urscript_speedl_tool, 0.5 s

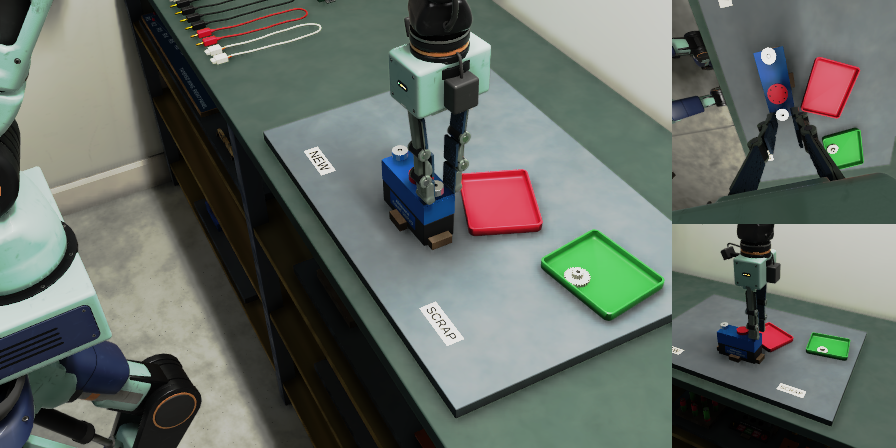R 77 646 787, 1 100 0, 87 -1 50, 26. Base. Camera 761, -5 67 74, 100 7 0

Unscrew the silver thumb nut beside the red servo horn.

speedl(in_tool([0.005, -0.010, 0.000, 0.00, -0.01, 1.72]), a=5)
rq_move(225)
set_base([0.000, 0.000, 0.000])
